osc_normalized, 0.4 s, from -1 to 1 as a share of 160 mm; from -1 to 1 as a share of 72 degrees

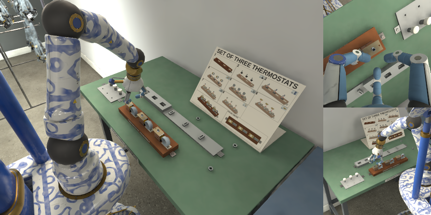R 356 298 937, -5 30 -95, 75 64 17, 32, tips 0 -24 133, 21 12 132, -20 12 132. Base. Camera 124 -490 1559, 34 68 -65, 89 -46 -2

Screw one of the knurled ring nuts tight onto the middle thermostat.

[0.457, -0.367, -0.060, -0.064, -0.060, 0.187, 0.64, 0.000, 0.006, -0.009, -0.013, -0.009, -0.011, 0.016, -0.010, -0.011, 0.000, 0.000, 0.000]
